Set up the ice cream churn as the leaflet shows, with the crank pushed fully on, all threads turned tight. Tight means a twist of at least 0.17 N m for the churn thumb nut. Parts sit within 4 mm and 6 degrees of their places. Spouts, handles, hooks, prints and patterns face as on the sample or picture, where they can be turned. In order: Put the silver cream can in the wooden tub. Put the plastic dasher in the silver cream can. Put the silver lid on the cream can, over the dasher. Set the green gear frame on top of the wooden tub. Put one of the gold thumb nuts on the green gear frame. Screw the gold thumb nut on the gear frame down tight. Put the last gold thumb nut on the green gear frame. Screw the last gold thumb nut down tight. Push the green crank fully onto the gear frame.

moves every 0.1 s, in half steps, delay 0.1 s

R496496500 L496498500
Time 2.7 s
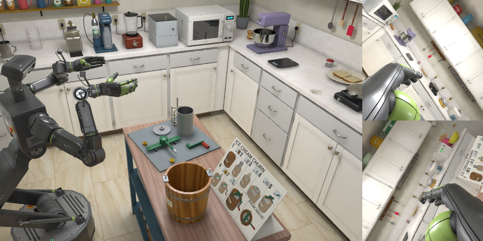C532 R435655595554485583584504446096t515488623i521606624m504606625r487607622l472604602e399730538 L381668672592491462462503408096t515512623i521394624m504394625r487393622l472396602e301716723

R496494500 L496494500
R497484501e500488500 L496484500e501486498
R497470501e500474500 L498470499e501472498
R496456500e500462500 L497458501e503460499
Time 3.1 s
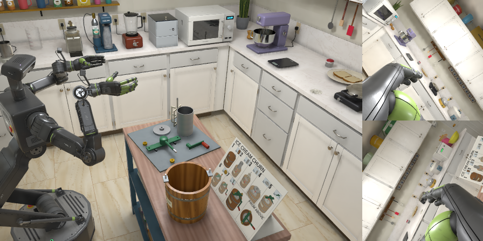C532 R435653595554485583584504446096t515488623i521606624m504606625r487607622l472604602e399728538 L381666672592491462462502408096t515512623i521394624m504394625r487393622l472396602e301715723

R496448500e501452498 L496448500e503454497
R496450500e501454498 L496450500e503456497
R496460500e500464500 L496462500e501464498
R497462501e500466500 L497464501e500464500
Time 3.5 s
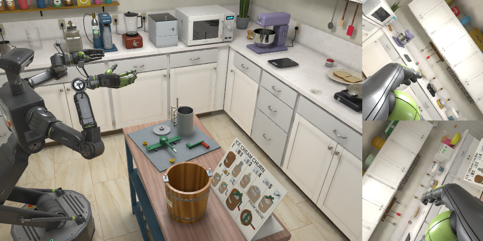C532 R435643595554485583584504446096t515488623i521606624m504606625r487607622l472604602e399719538 L381656672592491461462502408096t515512623i521394624m504394625r487393622l472396602e301706723

R497462501e500466500 L497462501e500464500
R496466500e500470500 L496466500e502468501
R496466500e500470500 L496466500e503470499
R496466500e500472500 L496468500e501470498
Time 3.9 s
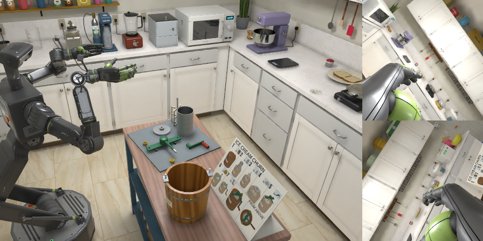C532 R435636595554485583584504446096t515488623i521606624m504606625r487607622l472604602e399711538 L381649672592491461462502408096t515512623i521394624m504394625r487393622l472396602e301698723

R496466500e500472500 L496468500e500470500
R496466500e500472500 L496468500e500470500
R496466500e500472500 L497468501e501470498
R496466500e498470499 L497468501e501470498
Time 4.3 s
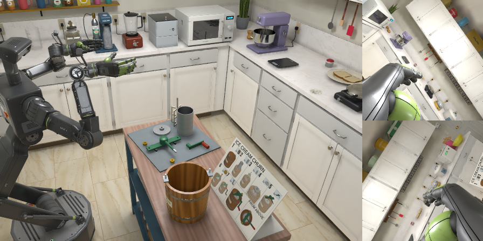C532 R435629595554485583584504446096t515488623i521606624m504606625r487607622l472604602e399704538 L381642672592491461462502408096t515512623i521394624m504394625r487393622l472396602e301692723

R496460500e500466500 L496462498e500464500
R496460500e499466502 L496462498e500462500
R496468500e499474502 L496468500e499466502
R496478500e499484502 L496478500e497478501
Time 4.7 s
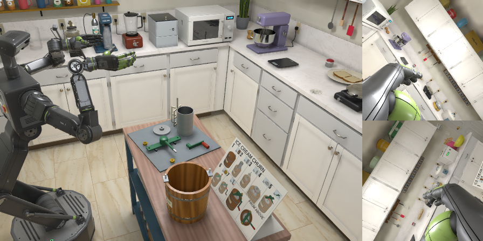C532 R435621595554485583584504446096t515488623i521606624m504606625r487607622l472604602e399697538 L381634672592491462462502408096t515512623i521394624m504394625r487393622l472396602e301684723

L496492500
hold
hold
R496496500
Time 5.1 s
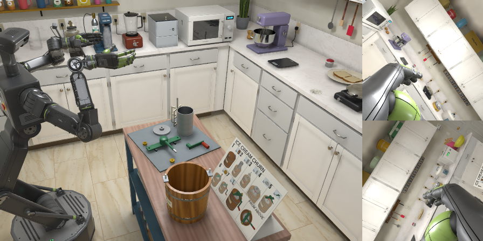C532 R435620595554485583584504446096t515488623i521606624m504606625r487607622l472604602e399695538 L381633672592492462462502408096t515512623i521394624m504394625r487393622l472396602e301681723

hold
B500499499
B502496496
B505490491
B509483486
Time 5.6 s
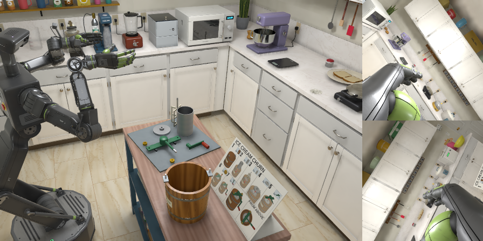C532 R435620594554485583584504446096t515488623i521606624m504606625r487607622l472604602e399695537 L382633671592491461461502408096t515512623i521394624m504394625r487393622l472396602e302681722

B512476480
B514471475
B516465471
B518460467
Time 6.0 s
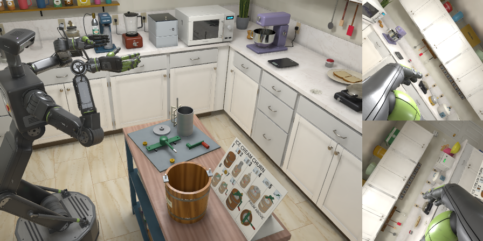C532 R444620582559485579581504441096t515488623i521606624m504606625r487607622l472604602e405695527 L395633662589491456456502410096t515512623i521394624m504394625r487393622l472396602e319681717

B520456462
B522452459
B523448456
B524445454
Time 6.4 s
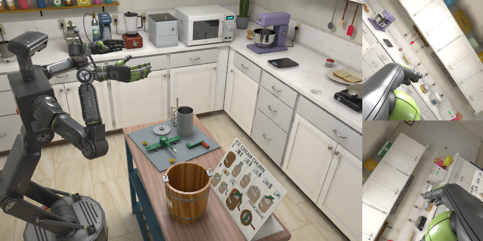C532 R459620555567485572574504432096t515488623i521606624m504606625r487607622l472604602e414695505 L419633640584491446446502416096t515512623i521394624m504394625r487393622l472396602e350681704

B526443451
B527441450
B527440449
B527439449
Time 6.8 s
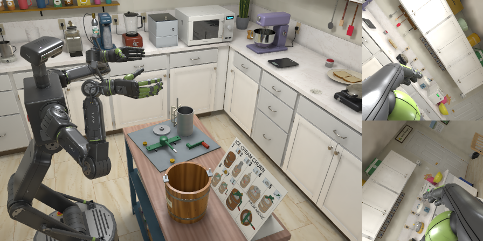C532 R474620518577485562563504422096t515488623i521606624m504606625r487607622l472604602e422695475 L447633608575491434434502425096t515512623i521394624m504394625r487393622l472396602e388681681

B527439449
B526440449
B525442451
B525444452
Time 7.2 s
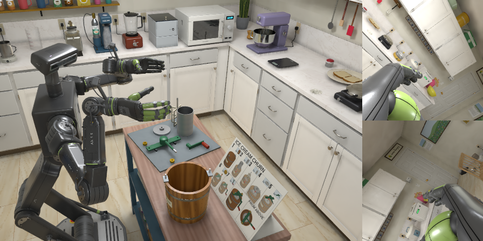C532 R484620477586485549550504413096t515488623i521606624m504606625r487607622l472604602e425695443 L471633569564492423423502436096t515512623i521394624m504394625r487393622l472396602e423681652

B524447455
B522451458
B521455462
B519460466
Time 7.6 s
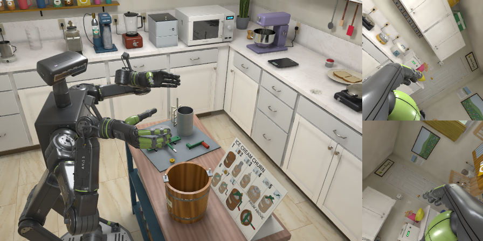C532 R486620439592485537537504407096t515488623i521606624m504606625r487607622l472604602e424694414 L487633533553492415415502447096t515512623i521394624m504394625r487393622l472396602e451681621

B516464470
B514470474
B512476479
B509481484
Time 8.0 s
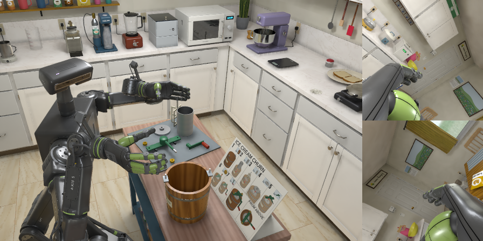C532 R485620414595485528529504404096t515488623i521606624m504606625r487607622l472604602e421694394 L495633507544492411411502455096t515512623i521394624m504394625r487393622l472396602e467681599

B506487489
B503494495
hold
hold
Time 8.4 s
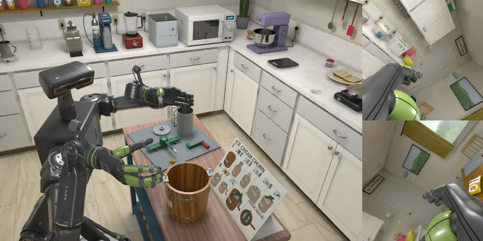C532 R484620404596485524525504403096t515488623i521606624m504606625r487607622l472604602e419694387 L497633496541492409409502459096t515512623i521394624m504394625r487393622l472396602e473681590

hold
hold
hold
hold
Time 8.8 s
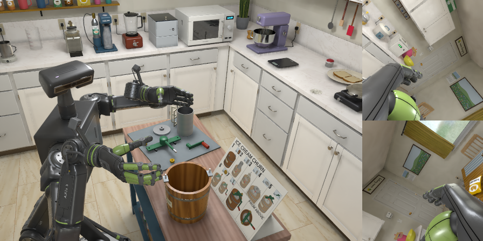C532 R484619405596485524525504403096t515488623i521606624m504606625r487607622l472604602e419694387 L497633498541491409409502458096t515512623i521394624m504394625r487393622l472396602e473681589

hold
hold
hold
hold
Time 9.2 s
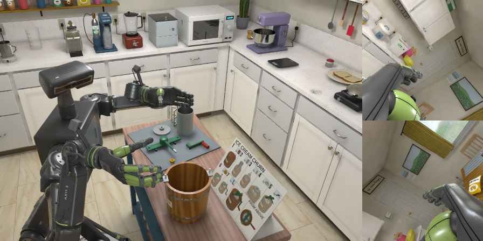C532 R484620404596485524525504403096t515488623i521606624m504606625r487607622l472604602e419694387 L497633497541491409409502458096t515512623i521394624m504394625r487393622l472396602e473681589

Lt500501499i500498499
Lt500508497i500491496m500495498r500498499
Lt499515492i500484491m500490494r500492495l499495497
Lt501520487i500478485m500481487r500485490l499489492
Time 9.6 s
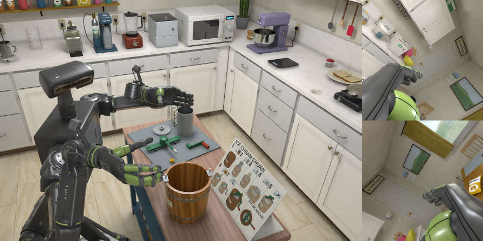C532 R484620405596485524525504403096t515488623i521606624m504606625r487607622l472604602e419694387 L497633497541491409409502458096t515513622i521394624m504393625r487393621l472396602e473681589

Lt502518486m500481486r500482488l498482484
Lt499510491i500489489r500488491l499486487
Lt499506495m500493494r500492494
Lt499502497r500494495l499496495
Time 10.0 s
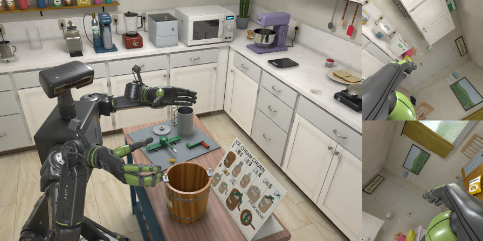C532 R484620405596485524525504403096t515488623i521606624m504606625r487607622l472604602e419694387 L497633497541491409409502458096t516535609i521373610m504372611r487375610l470380589e473681589

Lt500499500i500501501m500501501r500498498l500499499
L497502512502500501500t500491507i500513510m500512510r500511509l502505505
L500510526506502501500t500488509r500512510
L501520548513504501500t500489509i500509507m500511508r500510508l501504505
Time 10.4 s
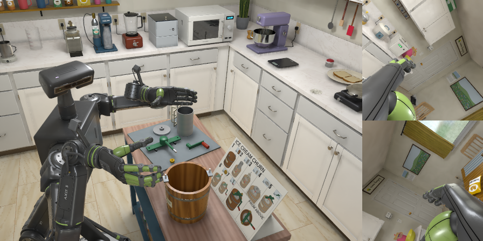C532 R484620404596485524525504403096t515488623i521606624m504606625r487607622l472604602e419694387 L497634498541493409409503459096t515532611i521377613m504376614r487376611l471380589e472682592

L503532573519504502500m500503502l501504504e470516585
L503540589524506504500t500496502i500504502m500502500l500504504e455514605
L505544594526508505500t500505496i500502501m500501500e440512609
L505546596529508504500t500502498m500501501
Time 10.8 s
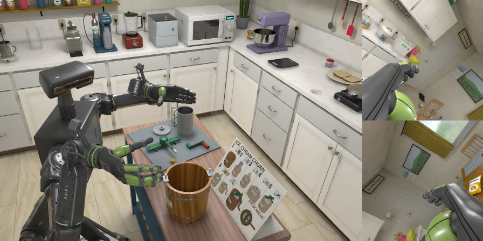C532 R484620405596485524525504403096t515488623i521606624m504606625r487607622l472604602e419694387 L498641511538505408408506462096t515523617i521383617m504382619r487383616l472385594e466684607

L505546596529506504500t500501500
L505546596529506504500t500498501
L506546596529508504500t500496502
L506546596529508504500t500486505i500508503m500505501
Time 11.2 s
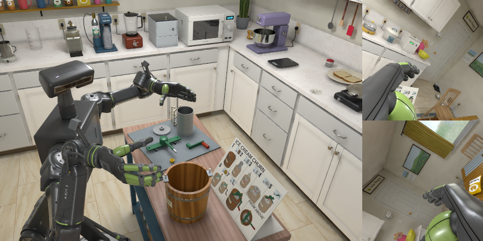C532 R484620405596485524525504403096t515488623i521606624m504606625r487607622l472604602e419695387 L499652532533526409406510469096t515524616i521384618m504383619r487383616l472386595e449687629

L506546596529506504500t500500501i500500501m500501500
L505546594527506503500t500502500i500499500m500499500
L507548595529506504500
L507548595529508504500t500502499
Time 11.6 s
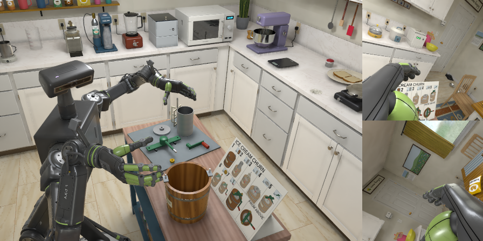C532 R484620405596485524525504403096t515488623i521606624m504606625r487607622l472604602e419695387 L501663553527545415404513476096t515520619i521386619m504385620r487383616l472386595e428687643

L506546592529508504500
L505548594529506504500
L505548594529506504500
L504548591528508506500
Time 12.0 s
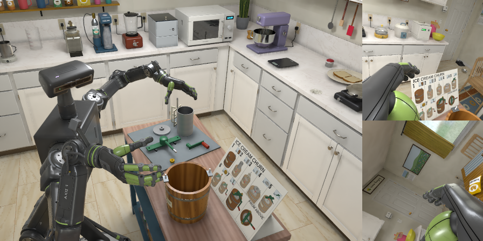C532 R484620405596485524525504403096t515488623i521606624m504606625r487607622l472604602e419695387 L502675574521563425402514484096t515522618i521385619m504383620r487383616l472386595e413684648

L506548592530508506500
L506548592529506504500
L507548590530506502500
L506550592529508504500
